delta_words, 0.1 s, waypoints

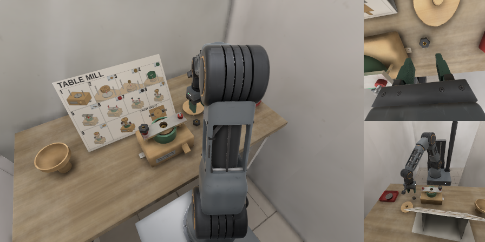R 70 535 539, -1 100 0, 85 0 52, 48. Base. Camera 662, 0 76 65, 100 0 0

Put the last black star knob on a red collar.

R down 57 away 1 tipaway 1 cw 4 tipright 1 B500500500
